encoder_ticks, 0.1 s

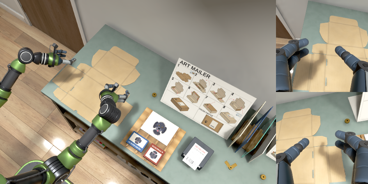R joints 10 23 90 53 -76 68, 753 -230 985, 74 5 -67, 0 -100 -9, 54, tips 0 -36 145, 12 35 146, -12 35 146. L joints -2 22 91 46 -69 76, 753 122 985, 74 -6 -67, 0 -100 9, 55, tips 0 37 145, 12 -35 146, -12 -35 146. Torso joints 623. Base. Camera 306 -663 2207, 36 26 -90, 58 -82 0
2165,2308,3068,2648,1178,2822,54,0,-36,145,12,35,146,-12,35,146,2029,2297,3085,2571,1268,2911,55,0,37,145,12,-35,146,-12,-35,146,623,0,0,2048

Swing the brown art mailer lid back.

2165,2308,3065,2648,1180,2821,55,0,-36,145,12,36,146,-12,36,146,2029,2296,3083,2572,1270,2909,55,0,36,145,12,-36,146,-12,-36,146,597,0,0,2048
